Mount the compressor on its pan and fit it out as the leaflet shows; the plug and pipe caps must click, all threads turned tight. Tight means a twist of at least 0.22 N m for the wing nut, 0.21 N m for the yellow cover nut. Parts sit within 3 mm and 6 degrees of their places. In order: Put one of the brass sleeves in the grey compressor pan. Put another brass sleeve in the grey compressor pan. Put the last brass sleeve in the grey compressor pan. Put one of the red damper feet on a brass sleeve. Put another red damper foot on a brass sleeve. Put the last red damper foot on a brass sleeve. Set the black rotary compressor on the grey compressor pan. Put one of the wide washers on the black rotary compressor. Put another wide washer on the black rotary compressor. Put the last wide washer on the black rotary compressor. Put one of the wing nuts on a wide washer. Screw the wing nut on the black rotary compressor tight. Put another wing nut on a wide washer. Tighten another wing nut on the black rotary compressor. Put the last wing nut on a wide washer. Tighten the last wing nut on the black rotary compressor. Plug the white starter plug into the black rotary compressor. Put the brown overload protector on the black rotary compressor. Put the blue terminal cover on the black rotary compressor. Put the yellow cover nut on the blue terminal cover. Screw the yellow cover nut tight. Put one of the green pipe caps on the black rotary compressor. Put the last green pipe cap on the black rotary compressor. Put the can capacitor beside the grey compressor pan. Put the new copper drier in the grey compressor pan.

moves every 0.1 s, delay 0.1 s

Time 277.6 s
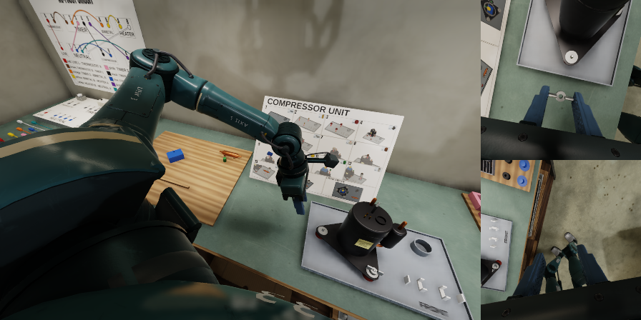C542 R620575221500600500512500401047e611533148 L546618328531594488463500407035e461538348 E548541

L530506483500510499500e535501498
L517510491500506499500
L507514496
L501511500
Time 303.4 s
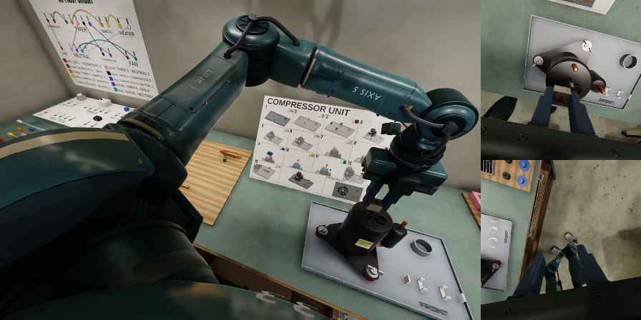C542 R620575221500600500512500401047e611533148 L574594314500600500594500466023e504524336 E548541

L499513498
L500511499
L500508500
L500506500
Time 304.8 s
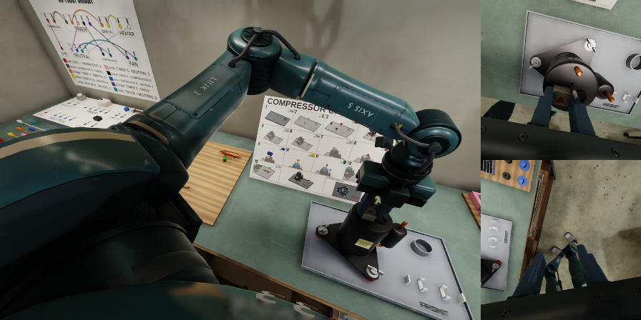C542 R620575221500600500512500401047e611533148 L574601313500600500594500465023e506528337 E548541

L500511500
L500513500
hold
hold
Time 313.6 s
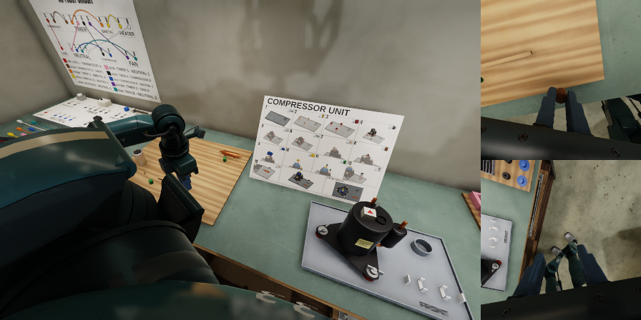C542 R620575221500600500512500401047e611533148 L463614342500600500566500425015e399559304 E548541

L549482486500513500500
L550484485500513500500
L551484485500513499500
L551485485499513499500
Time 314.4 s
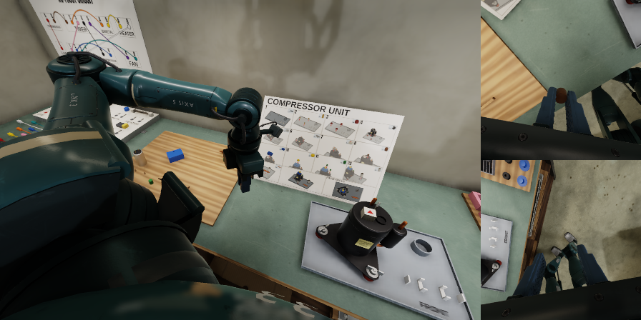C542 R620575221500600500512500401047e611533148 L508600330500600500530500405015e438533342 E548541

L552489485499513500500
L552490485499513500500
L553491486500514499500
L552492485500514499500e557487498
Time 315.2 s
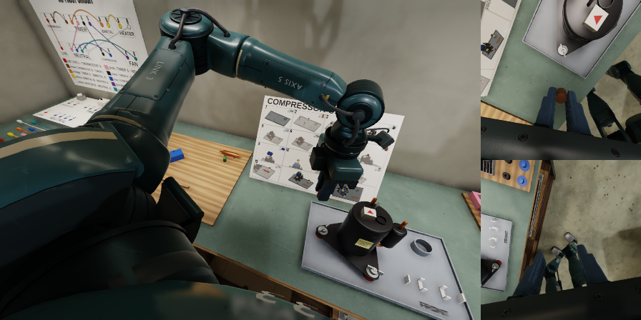C542 R620575221500600500512500401047e611533148 L552592318500600499491499400015e487522343 E548541

L551493486500513500500
L550493486500513499500
L542496488500511499500
L532500491500509499500
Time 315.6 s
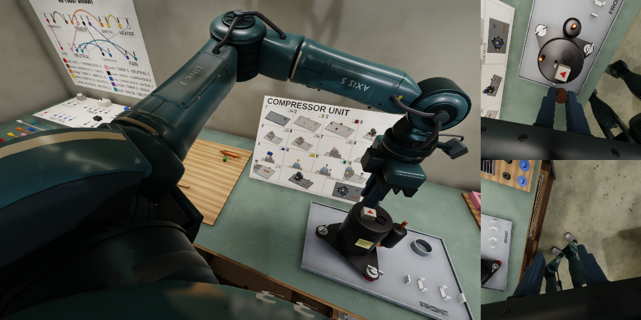C542 R620575221500600500512500401047e611533148 L571589313500600499474499403015e502523337 E548541

L518508496
L507513499
L501511500
hold
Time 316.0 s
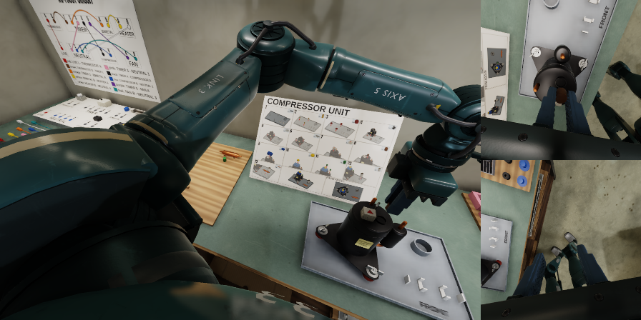C542 R620575221500600500512500401047e611533148 L580592311500600499466499406015e510526333 E548541

hold
hold
L500506501
L500513501
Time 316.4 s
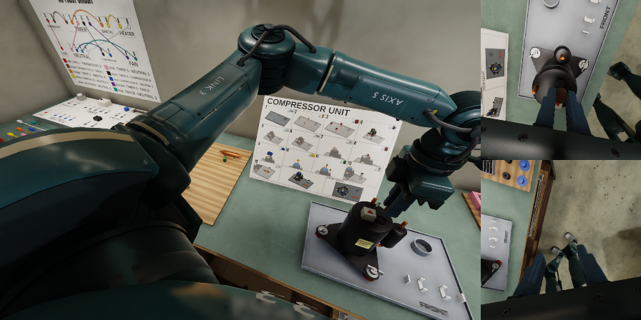C542 R620575221500600500512500401047e611533148 L581593311500600499467499406015e510527333 E548541

L500516500
L500513500
L500510500
L500507500
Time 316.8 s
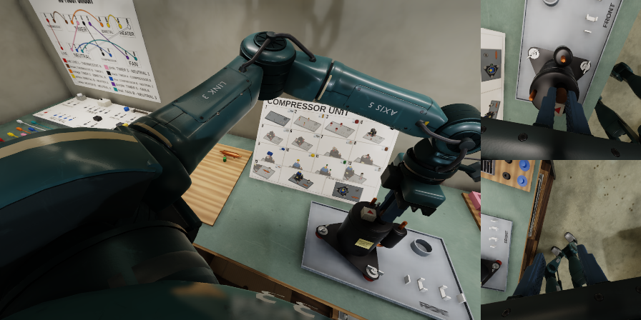C542 R620575221500600500512500401047e611533148 L580598311500600499467499406015e511529333 E548541

L500506500
L500505500
L500503500
hold
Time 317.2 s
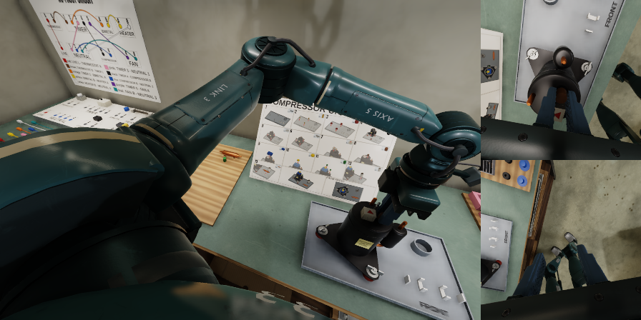C542 R620575221500600500512500401047e611533148 L580601311500600499467499406015e511530334 E548541

hold
L500500500500501500510
L500500500500501500507
hold
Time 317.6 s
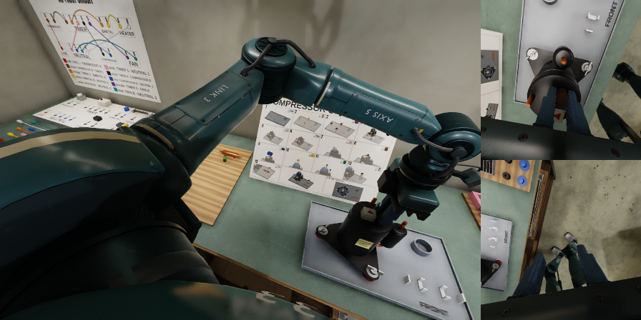C542 R620575221500600500512500401047e611533148 L580601311500600499466499406023e511531334 E548541

hold
L500499500
L500491500e499492499
L500480500
L500469500
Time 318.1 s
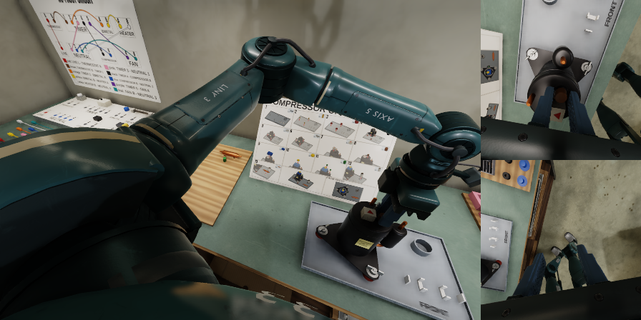C542 R620575221500600500512500401047e611533148 L581599311500600499466499406022e511528333 E548541

L497461502
L489457508
L478460515
L465475523500504500500
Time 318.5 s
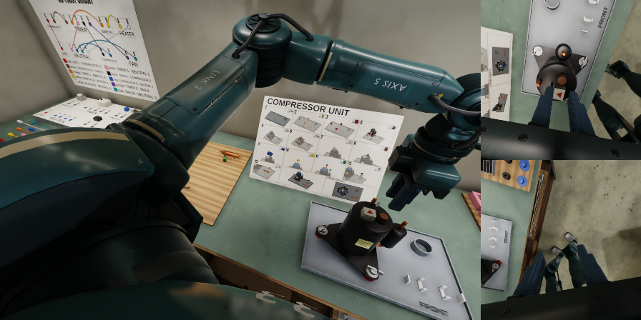C542 R620575221500600500512500401047e611533148 L579585312501600499466500406022e507522334 E548541

L457491528500507500540
L453502531500508501540e452500519
L453506531500507501540
L453508530500507501540
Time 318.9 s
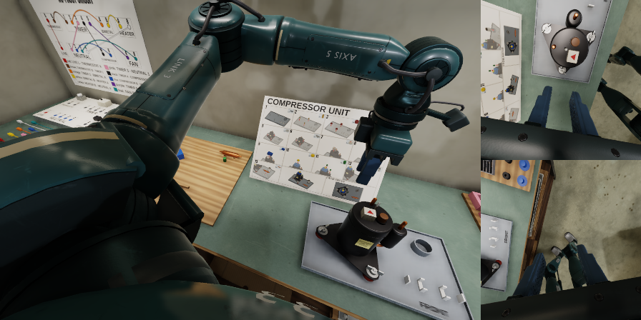C542 R620575221500600500512500401047e611533147 L559579324501600499457500410037e484520343 E548541

L452508531501507500537
L453508531500506500500
L453508531500506501500
L453509530500506501500
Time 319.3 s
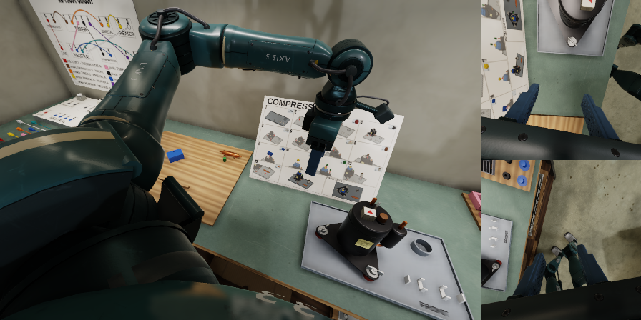C542 R620575221500600500512500401047e611533148 L542582335501600500450500414068e467524346 E548541

L453510530500506501500
L454511531500506500500e454514493
L454511531500506501500e455512490
L454512530501506501500
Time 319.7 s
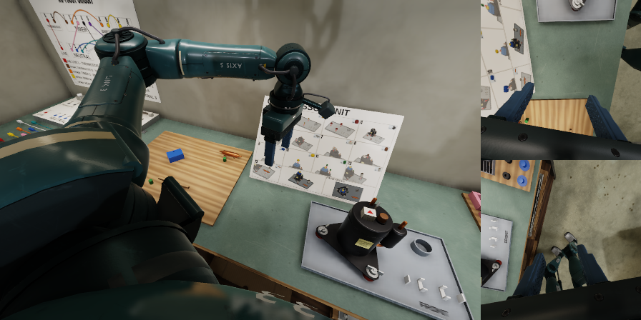C542 R620575221500600500512500401047e611533148 L519587349501600499441500419078e442532343 E548541

L454513530501506501500
L454514530500506500500
L454515530500506500500
L454516530500507500500
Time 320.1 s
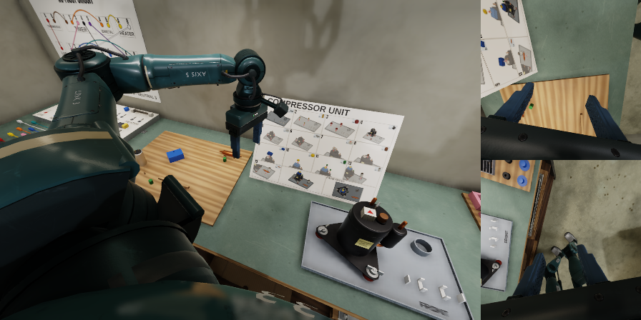C542 R620575221500600500512500401047e611533148 L499593361501600499434500425078e427539337 E548541

L455516530500507501500
L456518529500506501500
L456519529501506500500
L456520529501506500500
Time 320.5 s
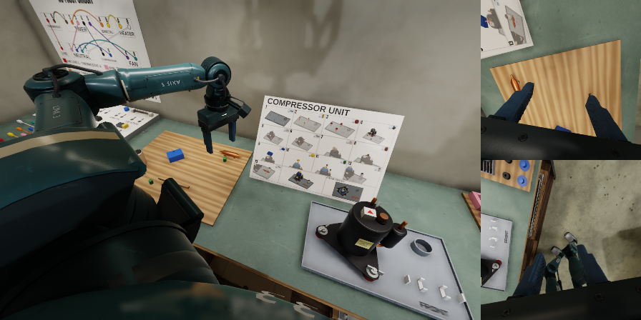C542 R620575221500600500512500401047e611533148 L480600373501600499427500431078e418544331 E548541

L456519529501506501500
L456520529500506501500
L456521529500506500500
L456521529500506500500
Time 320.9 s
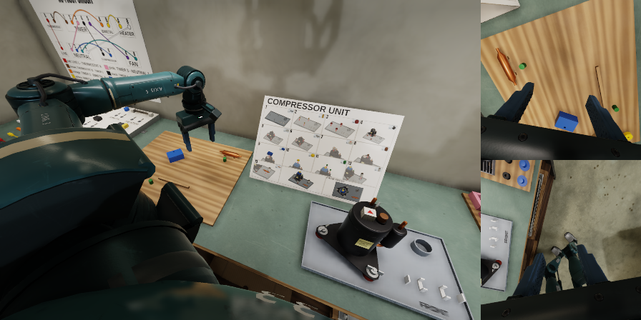C542 R620575221500600500512500401047e611533148 L461608385501600499422500438078e414545328 E548541

L456521529500506500500
L457521529500506500500
L458520528501506500500
L464519524501505500500
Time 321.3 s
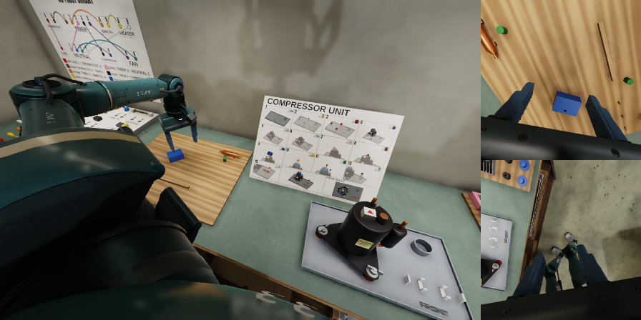C542 R620575221500600500512500401047e611533148 L442617397501600499417501445078e417545330 E548541

L472519519500505500500
L484519511
L494518505
L499512501
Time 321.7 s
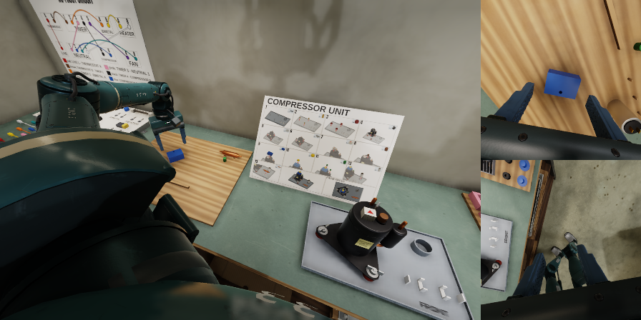C542 R620575221500600500512500401047e611533148 L432625404501600499414501449078e423545334 E548541

hold
hold
hold
L500500500
hold
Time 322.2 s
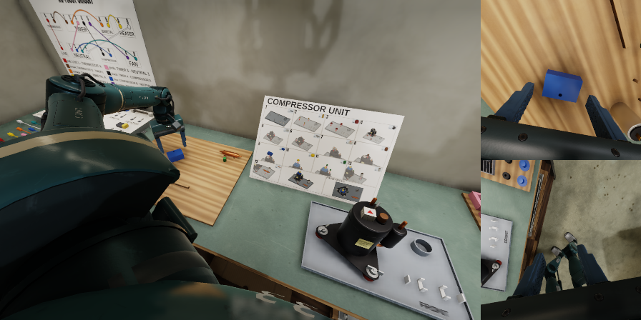C542 R620575221500600500512500401047e611533148 L432627404501600500414501449078e423545335 E548541

hold
L500501499
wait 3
L500507500
L499514500
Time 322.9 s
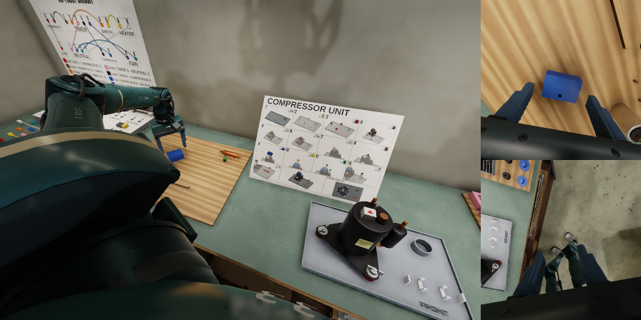C542 R620575221500600500512500401047e611533148 L432628404501600500414501449078e423546335 E548541

L499518500
L500518499
L500514499
L501510500
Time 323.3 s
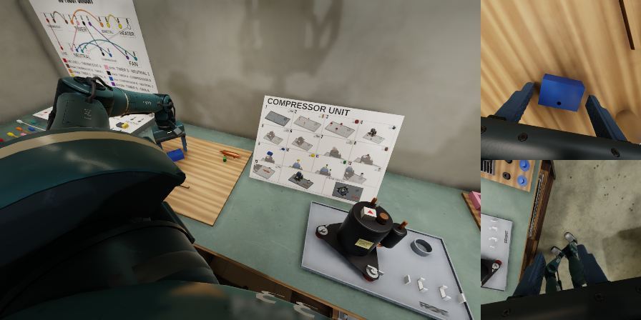C542 R620575221500600500512500401047e611533148 L432634403501600500414501449078e426547336 E548541

L501505500
L500502500
hold
L499500500501500500460
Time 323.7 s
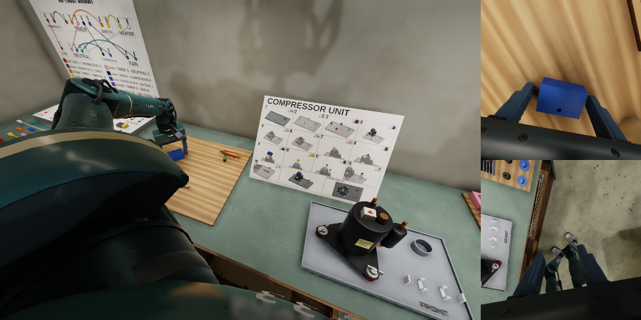C542 R620575221500600500512500401047e611533148 L432637403501600500414501449078e427548337 E548541

L500500500501500500460
L500500500500500500460
L500500500500500500460
L500500500500500500490
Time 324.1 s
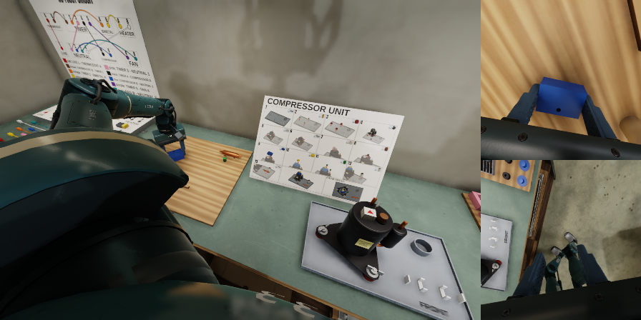C542 R620575221500600500512500401047e611533148 L432637403501600501414501449059e426548337 E548541

L500500500500500500490
L500500500500500500490
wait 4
L503491499
L507483496
L516481489500502500500
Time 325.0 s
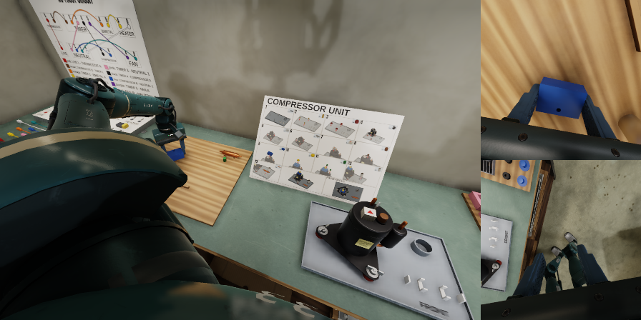C542 R620575221500600500512500401047e611533148 L433633403501600501414501449059e424546335 E548541

L525482483500505500500
L535481478500507500500
L540479475500507500500
L542478473499507500500
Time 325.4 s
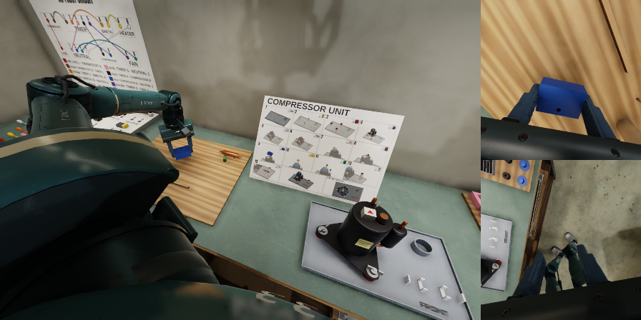C542 R620575221500600500512500401047e611533148 L447625394501600501410501457059e417545330 E548541

L542478472499508500500
L542478472499508500500
L542478472500507500500
L542478473500507500500
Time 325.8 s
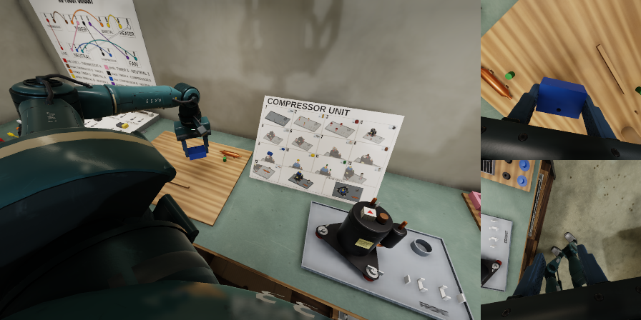C542 R620575221500600500512500401047e611533148 L464616383500600501406501467059e416544329 E548541

L543479473500508500500
L543480472499508500500
L543480472499508500500
L543481472499508500500
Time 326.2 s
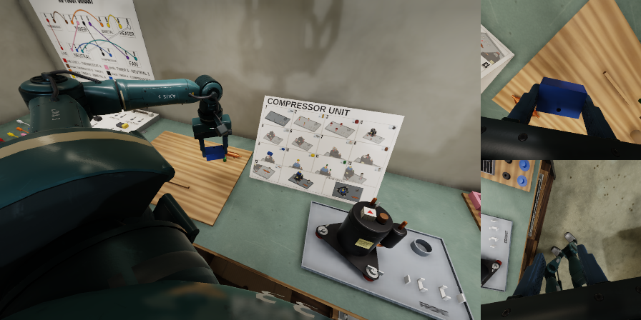C542 R620575221500600500512500401047e611533148 L483607372500600501402500478059e420544332 E548541

L544482472499508499500
Re500500501 L544483471500508499500e524491515
L543483471500507500500e529489516
L544484472500507500500e532487516
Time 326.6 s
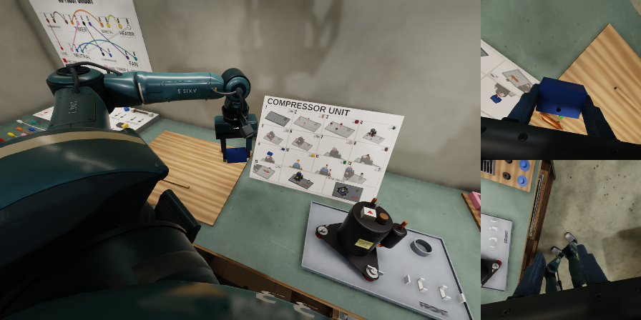C542 R620575221500600500512500401047e611533148 L499601361501600500401501488059e427542337 E548541

L544486471499508500500e536491516
L545487471500508500500e537489514
L544488470499508500500
L545488471500508499500
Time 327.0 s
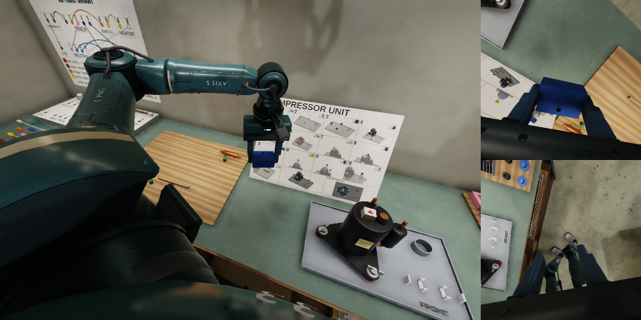C542 R620574221500600500512500401047e611533148 L520593348500600500400500501059e446535345 E548541

L546489471500508499500
L545491471500508500500
L546491471499508500500
L546492470499508499500
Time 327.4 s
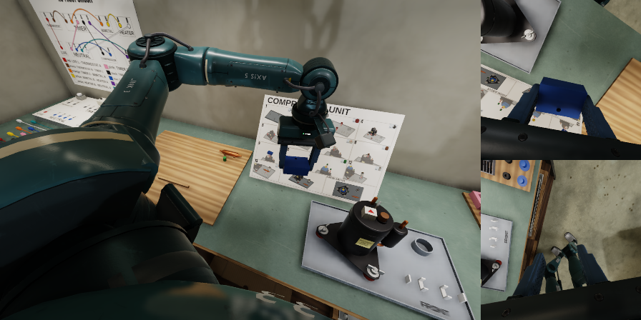C542 R620574221500600500512500401047e611533148 L540589336500600500401500512059e466531347 E548541

L545492470500508499500
L545492470500508499500e551491491
L545492470500508500500e549491488
L545493471500508500500e549492484
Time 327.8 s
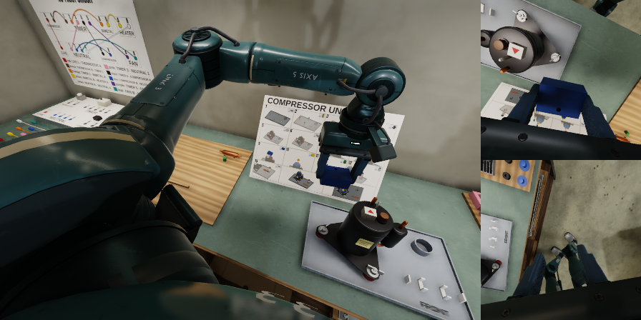C542 R620575221500600500512500401047e611534148 L557586325500600500403500522059e482530346 E548541

L544494472500508499500
L538495476500507499500
L529499481500505499500
L517508489500503500500
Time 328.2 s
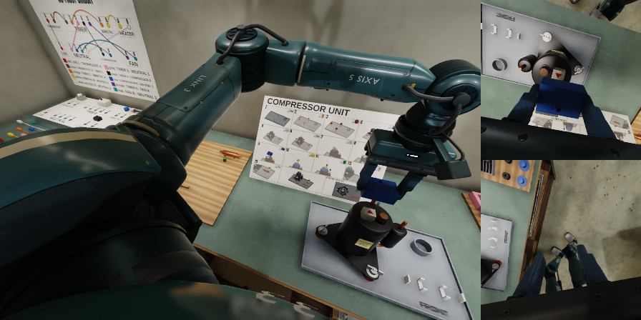C542 R620575221500600500512500401047e611533148 L575584314500600500406500533059e504528337 E548541

L507514496
L502511499
L500504500
hold
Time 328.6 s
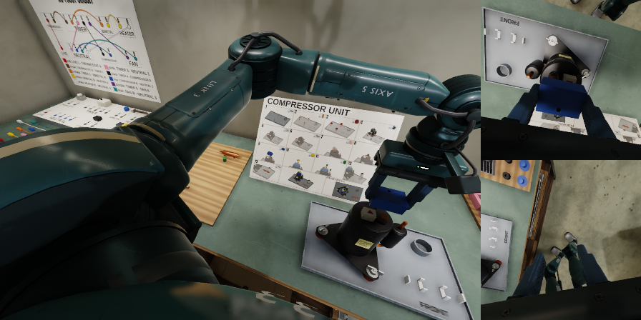C542 R620575221500600500512500401047e611533148 L577588313500600500406500534059e507530336 E548541

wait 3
L500499500
L499499500
hold
hold
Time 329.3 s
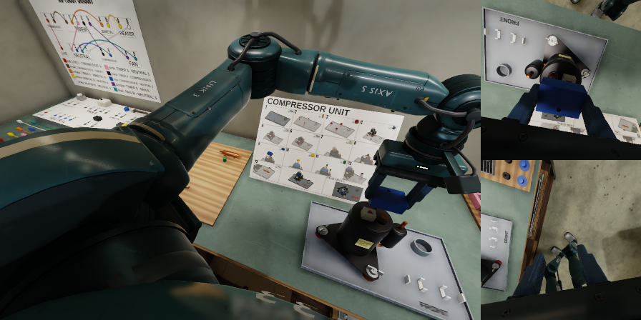C542 R620575221500600500512500401047e611533148 L577588313500600500406500534059e506530336 E548541

hold
L500507500
L500514500
L500516499
L500513499
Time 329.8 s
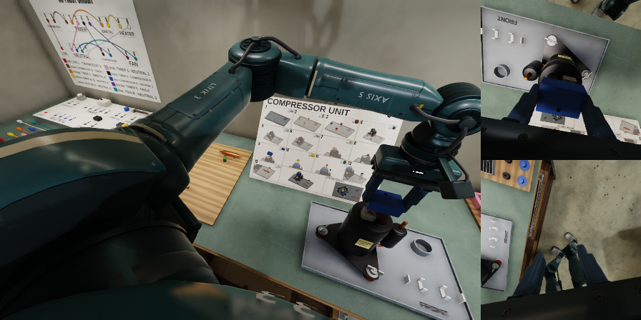C542 R620575221500600500512500401047e611533148 L577592313500600500406500534059e507532337 E548541

L500511499
L500509500
L500507500
L500506500
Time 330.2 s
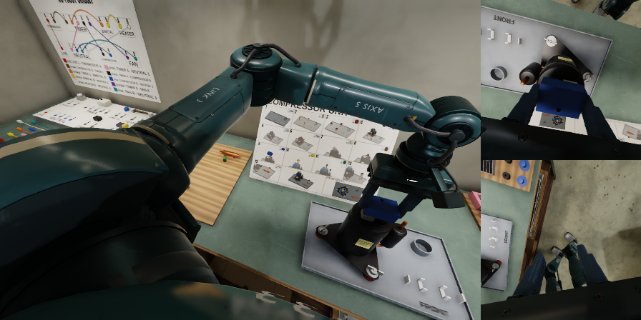C542 R620575221500600500512500401047e611533148 L577596313500600500406500534059e507534337 E548541

L500505500
L500505500
hold
hold
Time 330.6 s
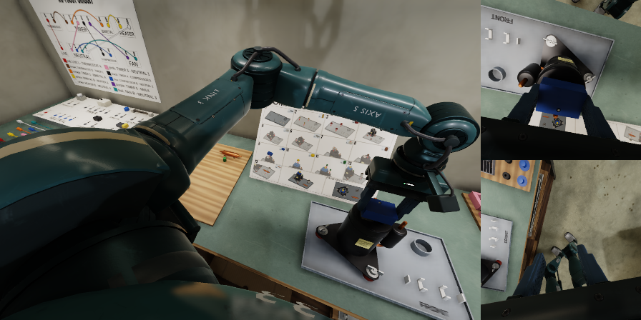C542 R620575221500600500512500401047e611533148 L577598313500600500406500534059e507535337 E548541

hold
L500505500
L500510500500500499511
L500509500
hold
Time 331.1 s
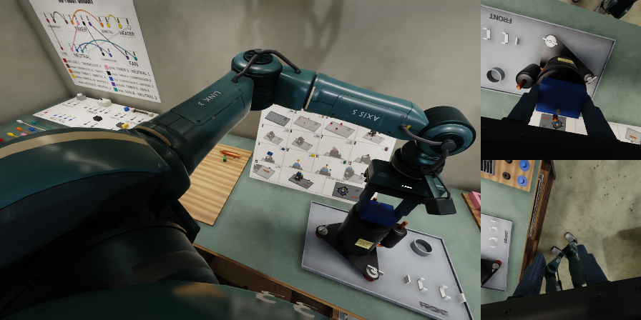C542 R620575221500600500512500401047e611533148 L577600313500600500406500534061e507536337 E548541

hold
L500499500
L500491500
L499481500
